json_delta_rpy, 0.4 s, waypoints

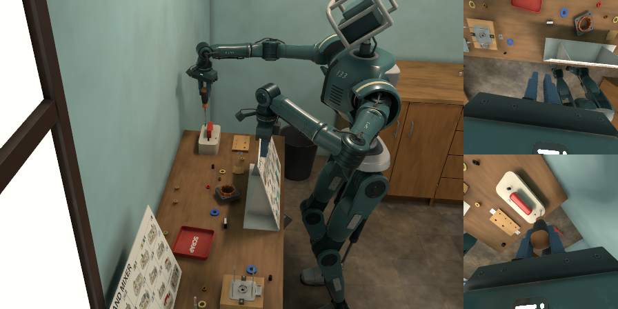R 587 -388 234, -1 -2 -100, 78 -63 1, 28. L 428 299 371, 0 0 -100, -32 -95 0, 13. Base. Camera 684 1620 1275, -9 -82 -56, -99 10 2

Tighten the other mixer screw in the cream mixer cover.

{"right": {"position": {"x": -0.3, "y": -0.4, "z": -4.0}, "rotation": {"roll": 0.5, "pitch": -0.2, "yaw": -9.5}, "grip": 0.00}, "left": {"position": {"x": 0.5, "y": -0.6, "z": -0.1}}}
